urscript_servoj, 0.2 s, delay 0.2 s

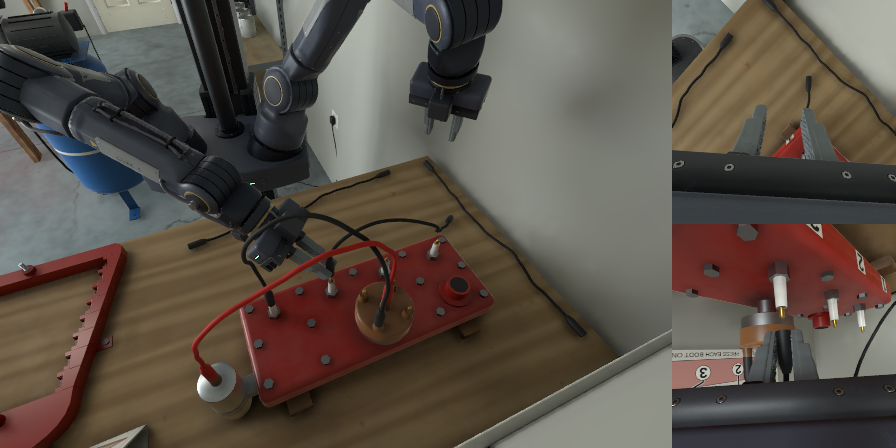R joints -16 62 33 75 -45 16 -4, 573 244 155, 37 73 -58, -89 46 0, 14. L joints 40 17 32 72 -44 103 -47, 384 476 279, -28 20 -94, 58 82 0, 34. Torso joints 501. Base. Camera 884 230 628, -65 7 -76, 11 99 -1
servoj([-0.2749, 1.0869, 0.5730, 1.3004, -0.7787, 0.2844, -0.0733]) # right
rq_move(223) # right
servoj([0.7049, 0.3017, 0.5605, 1.2568, -0.7609, 1.8026, -0.8271]) # left
rq_move(176) # left
set_torso([0.501])
set_base([0.000, 0.000, 0.0000])

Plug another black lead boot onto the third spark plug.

servoj([-0.2773, 1.0940, 0.5668, 1.2989, -0.7818, 0.2776, -0.0738]) # right
rq_move(255) # right
set_base([0.000, 0.000, 0.0004])
